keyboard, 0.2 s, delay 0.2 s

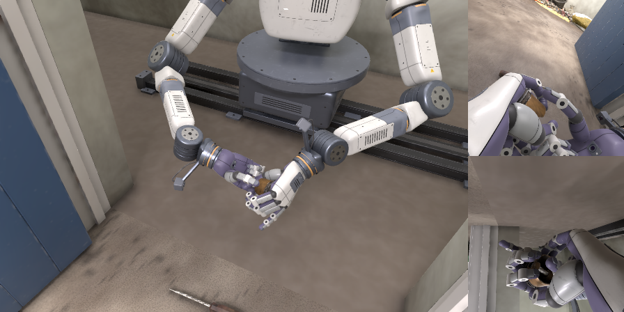R 71 571 521, 68 -26 -68, 56 79 25, 60, tips 15 9 124, 23 82 125, 6 84 125, -10 40 66, -21 39 59. L 33 584 518, -88 45 16, 15 -6 99, 12, tips 15 -28 123, 22 -52 99, 3 -57 116, -12 -51 94, -34 -115 94. Base. Camera 746, 0 67 74, 100 -1 0

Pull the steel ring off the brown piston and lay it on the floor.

R> x14 thumb 0 2 0 index 0 -3 0 middle 0 -3 0 L> x11
